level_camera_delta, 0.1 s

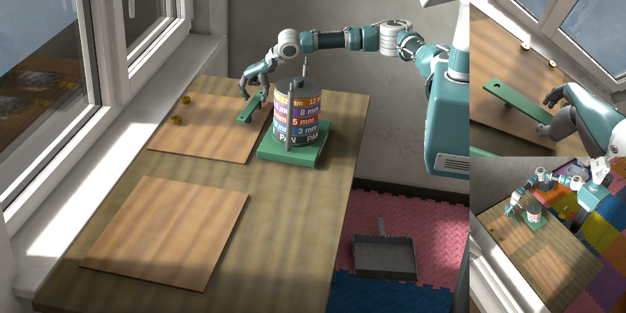R 68 990 1919, 0 100 0, -93 0 36, 41, tips 15 18 124, 24 73 126, 7 73 126, -10 40 66, -22 39 60. Base. Camera 1052, 0 54 84, 100 0 0

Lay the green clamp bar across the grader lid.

R500513500500500500491t500504500i500494500m500494500r500500500l500500500
